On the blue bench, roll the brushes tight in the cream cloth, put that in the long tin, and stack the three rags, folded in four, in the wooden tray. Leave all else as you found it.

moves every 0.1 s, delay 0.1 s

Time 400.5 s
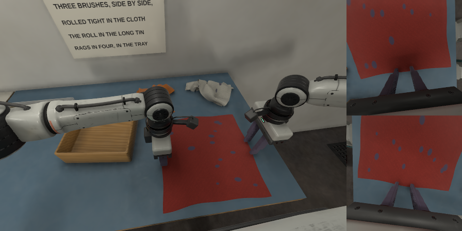C550 R571631320500600500489500599040e625535277 L491631310500600500511500401040e420558288 E490550

L500503500
hold
L500502500
hold
R500502500500500500496 L500502500500500500496
hold
R499502500500500500496 L501502500500500500496
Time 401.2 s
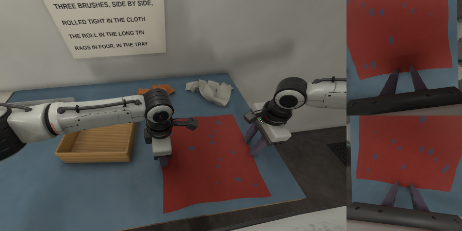C550 R571632320500600500489500599040e625535278 L491632311500600500511500401040e420558288 E490550

L501502500500500500496
R500502500500500500496 L500502500500500500497
hold
hold
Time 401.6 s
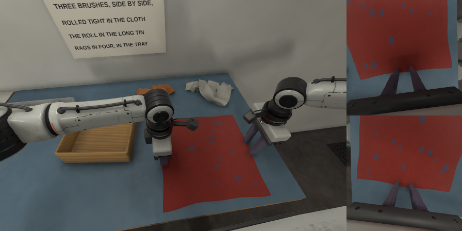C550 R571632321501600500489500599036e625535278 L491632311500600500511500401036e420558288 E490550

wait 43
R500502500500500500496 L500502500500500500496
hold
R499502500500500500496 L501502500500500500496
hold
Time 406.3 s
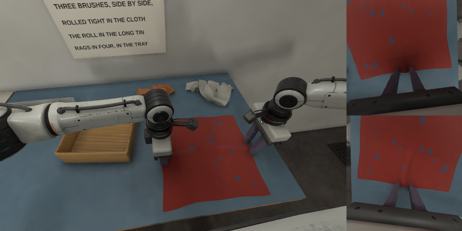C550 R571632321500600500489500599029e625535278 L491632311500600500511500401029e420558288 E490550

R500502500500500500496 L500502500500500500496
hold
L500502500
hold
R500502500500500500496 L500502500499499500496
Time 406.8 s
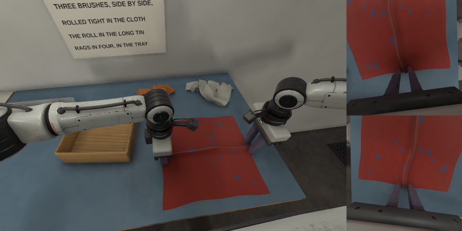C550 R570632321500600500488500599025e625535278 L491632311500600500511500401025e420558288 E490550

hold
R500502500500500500497 L501502500500500500497
hold
hold
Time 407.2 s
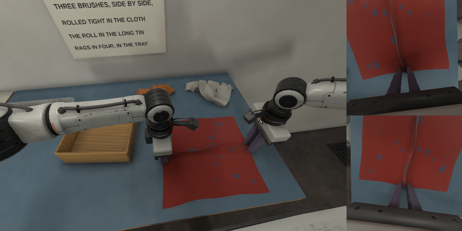C550 R570632321500600500488500599018e625535278 L492632311500600500511500401018e420558288 E490550

R500502500500501500496 L500502500500500500496
R499502500 L501502500
R499502500499500500497 L501502500500500500497
hold
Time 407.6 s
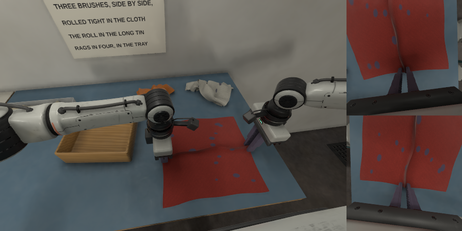C550 R570632321500600500489500599011e625535278 L492632311500600500511500401011e420558288 E490550

hold
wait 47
R500502500500500500497 L500502500499500500497
hold
L501502500500500500500
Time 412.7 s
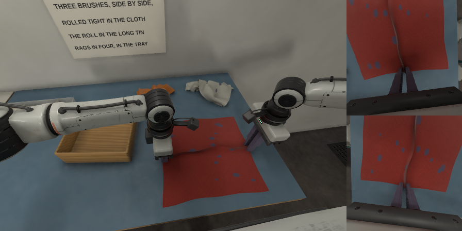C550 R570632321500600500489500599011e625535278 L492632311500600500511500401011e420558288 E490550

R500502500500500500497
L500502500500500500497
hold
hold
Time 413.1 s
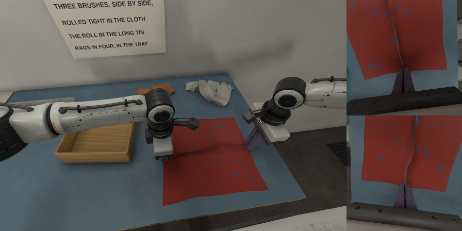C550 R570632321500600500489500599002e625535278 L492632311500600500511500401002e420558289 E490550

R500502499500500500497
hold
hold
R500494499499500500505 L500494499
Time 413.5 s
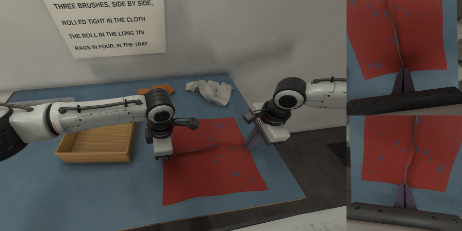C550 R570632321500600501489499599002e625535278 L492632311500600500511500401002e420558288 E490550

R500487499 L500487499
R499482499 L499483499
R499481498 L499481499
R499481499 L499480498
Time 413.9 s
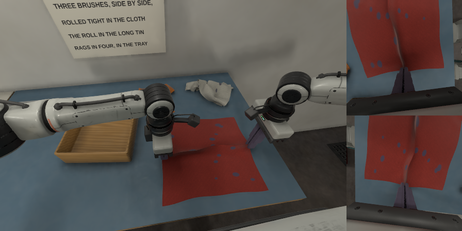C550 R570627320500600500489500599002e626534276 L492627310500600500511500401002e420556289 E490550

R499480498 L499480497
R498478496 L498478496
R498476494 L498476494499500500500
R497474491499499500500e501491495 L497474491498499500500
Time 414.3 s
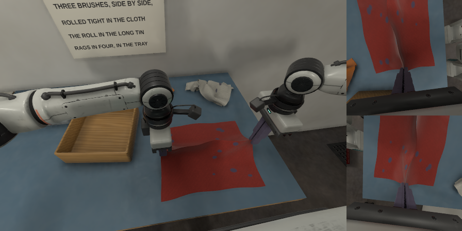C550 R569617319500600500489500599002e627533273 L491617309500600500511500401002e418551289 E490550

R497473489498499500500e501491496 L497472488e494486501
R497472487498499499500 L497472486498500500500e496483501
R497474484497499499500 L497474486497499500500
R497477484 L496477485497499500500
